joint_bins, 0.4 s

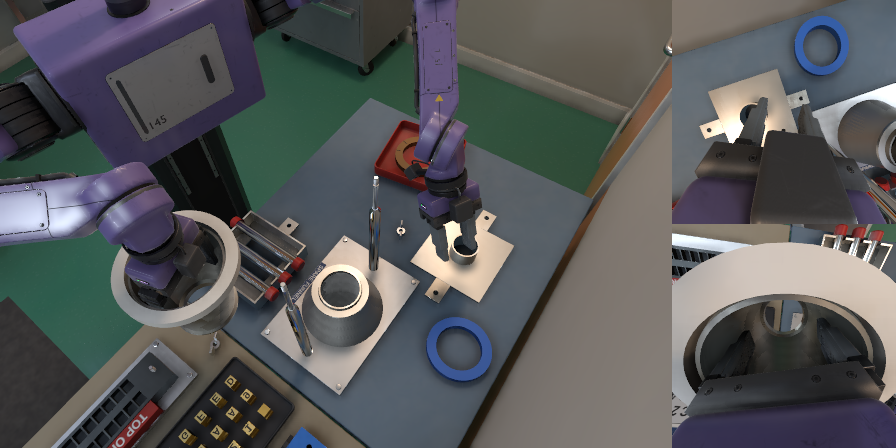R joints 128 51 63 118 -37 -100 61, 429 -178 234, 0 0 -100, -50 87 0, 88. L joints 124 39 35 99 -77 -39 49, 611 227 110, 45 -12 -88, -27 -96 -1, 46. Torso joints 741. Base. Camera 805 -170 823, -45 31 -84, 65 76 -6

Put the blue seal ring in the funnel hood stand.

128 128 128 128 128 128 128 255 77 84 160 50 149 134 90 118 129 128 128 128
